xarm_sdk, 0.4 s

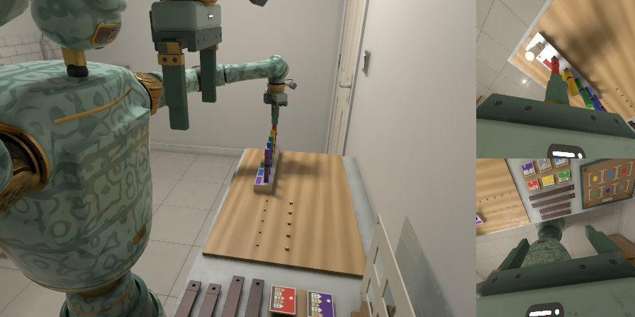R 378 -163 478, 0 0 -100, 0 -100 0, 110. L 418 645 186, 1 -1 -100, 51 -86 1, 0. Base. Camera 512 -542 590, -18 88 -43, 98 20 -1
right.set_servo_cartesian([377.9, -163.0, 477.6, 180.0, 0.2, 0.0])
right.set_gripper_position(850)
left.set_servo_cartesian([418.4, 644.7, 186.5, 179.4, -0.2, 30.7])
left.set_gripper_position(0)
base.move(0.0, 0.0, 0.0)

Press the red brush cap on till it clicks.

right.set_servo_cartesian([377.5, -163.6, 477.6, 180.0, 0.2, 0.0])
left.set_servo_cartesian([418.2, 644.0, 189.2, 179.4, -0.2, 30.7])
left.set_gripper_position(277)
base.move(0.1, -0.2, 0.0)
